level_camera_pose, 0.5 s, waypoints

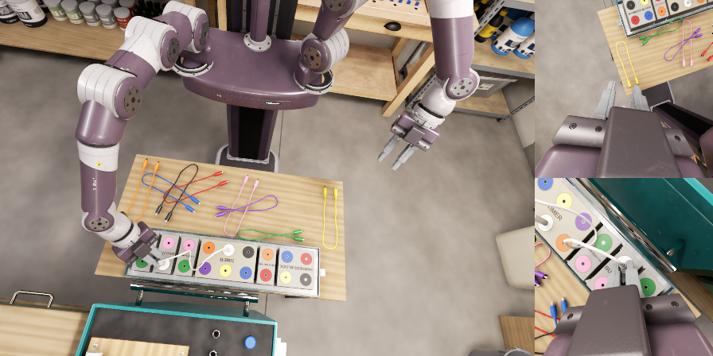R -223 807 102, 41 85 -33, -64 1 -77, 11. L 385 580 335, -25 89 -38, -82 1 57, 30. Base. Camera 873, 10 90 42, 99 -11 0
R444702276541585467436501423011 L596645334475589462418501557030 B500500500

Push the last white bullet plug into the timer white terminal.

R444705276541585467436501423000
